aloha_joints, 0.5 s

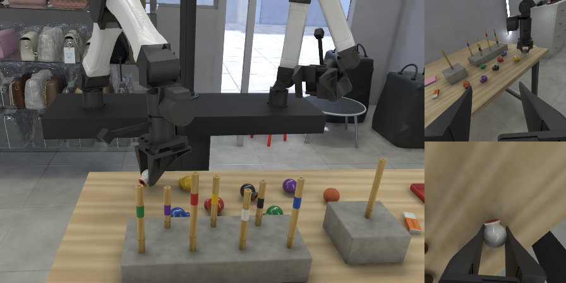R joints 26 39 85 52 88 -91, 469 -141 829, 3 5 -100, -89 -46 -5, 33. L joints -64 2 149 82 20 28, 248 306 1002, 72 -66 -21, -69 -72 -11, 75. Camera 1199 -141 1252, -89 18 -41, 17 98 5
[-1.125, 0.035, 2.599, 1.439, 0.357, 0.491, 1.00, 0.460, 0.689, 1.486, 0.916, 1.544, -1.585, 0.44]

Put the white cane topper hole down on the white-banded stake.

[-1.125, 0.035, 2.599, 1.439, 0.357, 0.491, 1.00, 0.460, 0.714, 1.415, 0.944, 1.545, -1.253, 0.31]
